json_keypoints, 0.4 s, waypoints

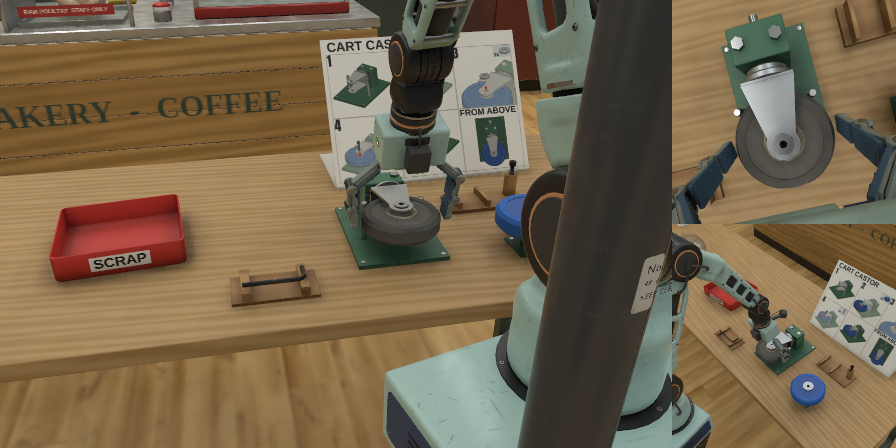R 472 -61 63, 23 -6 -97, -22 -97 1, 138. Base. Camera -267 366 509, 81 -35 -47, -40 -92 -1
{"arm": {"points": [444.3, -53.7, 179.3, 489.1, 16.1, 62.0, 454.0, -137.9, 63.3]}, "base": [0.0, 0.0, 0.000]}

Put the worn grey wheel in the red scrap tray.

{"arm": {"points": [444.1, -54.3, 173.8, 489.7, 15.1, 56.5, 453.2, -138.7, 57.8]}, "base": [-0.2, 0.0, 0.000]}
